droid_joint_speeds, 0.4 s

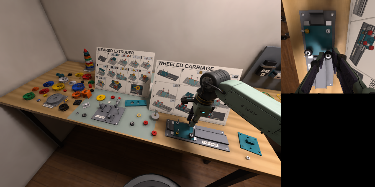R joints 82 102 -81 119 -75 92 -51, 613 -152 60, 0 0 -100, 100 -3 0, 22. Torso joints 604. Base. Camera 238 21 522, 73 18 -65, 24 -97 0

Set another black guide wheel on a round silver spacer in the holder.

[0.00, -0.03, -0.05, 0.02, -0.04, -0.03, 0.01, 0.86, 0.000, 0.000, 0.000, 0.000]
